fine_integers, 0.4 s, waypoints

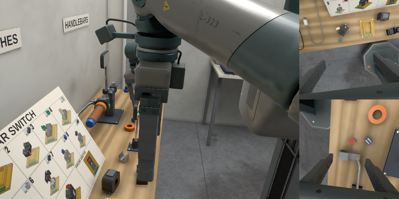R 507 -258 74, -20 -8 -98, 98 -1 -20, 86. L 417 437 298, 0 0 -100, 0 -100 0, 128. Base. Camera 392 818 553, 8 -92 -39, -99 -11 6
50661,-25809,7442,-21513,-21518,3092,8600,41684,43681,29771,31406,5,-40,12800,0,0,0

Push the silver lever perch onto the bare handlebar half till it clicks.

49840,-26309,2637,-21512,-21516,3101,8600,41699,43662,29762,31415,5,-28,12800,7,2,1
